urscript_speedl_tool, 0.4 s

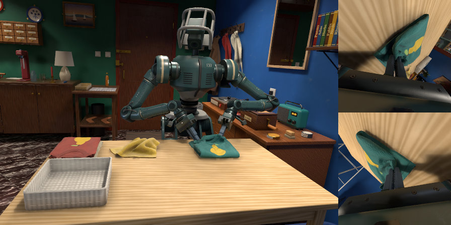R 159 391 1076, 57 73 -38, -48 67 56, 3. L 286 383 1097, -43 72 -54, -25 -67 -70, 5. Base. Camera 1229, 1 23 97, 100 -5 0

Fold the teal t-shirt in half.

speedl(in_tool([0.023, -0.024, 0.016, 0.00, 0.00, 0.00]), a=5) # right
rq_move(255) # right
speedl(in_tool([0.023, 0.024, 0.017, 0.00, 0.00, 0.00]), a=5) # left
rq_move(239) # left
set_base([-0.042, 0.000, 0.000])
